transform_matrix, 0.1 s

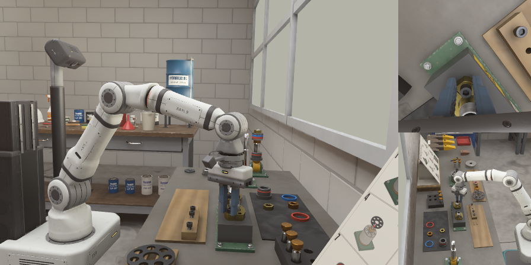R 631 -167 91, 0 0 -100, -89 46 0, 21. Base. Camera 679 -957 397, -16 98 -13, 99 17 2
matrix: -0.462 -0.887 0.003 0.631 -0.887 0.462 0.002 -0.167 -0.003 -0.001 -1.000 0.091; gripper: 0.021
base: 0.000 0.000 0.000

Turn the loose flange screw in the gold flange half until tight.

matrix: 0.026 -1.000 0.001 0.635 -1.000 -0.026 0.003 -0.167 -0.003 -0.001 -1.000 0.092
